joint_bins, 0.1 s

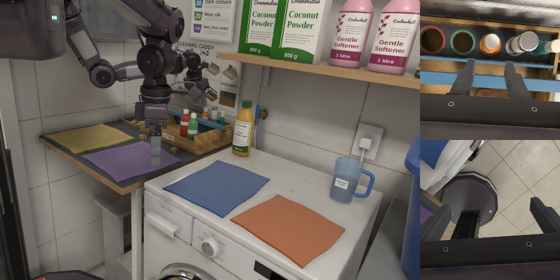R joints 95 56 -111 121 -74 -6 153, 384 -222 1044, 0 0 -100, 0 -100 0, 110. L joints 21 14 10 81 0 -83 26, 603 434 1009, 30 24 -92, 64 -77 0, 40. Torso joints 901. Base. Camera 367 -879 1321, 21 91 -35, 98 -19 8

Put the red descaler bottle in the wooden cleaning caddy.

128 128 128 128 128 128 128 255 118 126 127 143 130 123 130 110 128 128 128 128
